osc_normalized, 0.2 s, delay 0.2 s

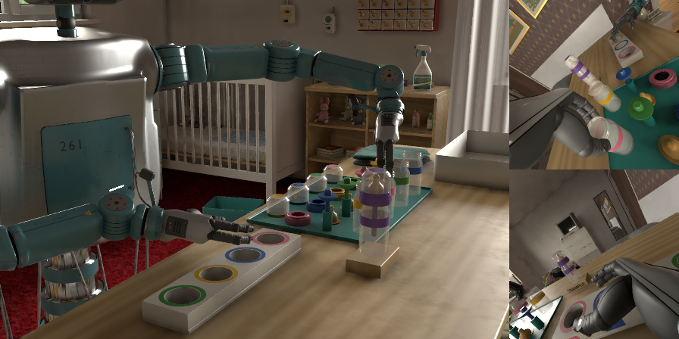R 415 144 886, 6 96 -26, 100 -6 0, 72, tips 15 3 124, 21 90 125, 4 90 125. L 450 576 918, 0 0 -100, -63 77 0, 40, tips 15 -17 124, 21 -72 125, 4 -73 126. Base. Camera 1260 -578 1291, -71 66 -25, 68 73 -1

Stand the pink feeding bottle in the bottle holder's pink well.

[0.000, 0.000, 0.000, 0.000, 0.000, 0.000, -0.49, 0.000, 0.000, 0.000, 0.000, 0.000, 0.000, 0.000, 0.000, 0.000, 0.000, 0.000, 0.079, 0.000, 0.000, 0.000, 0.50, 0.000, 0.000, 0.000, 0.000, 0.000, 0.000, 0.000, 0.007, -0.001, 0.000, 0.000, 0.000]
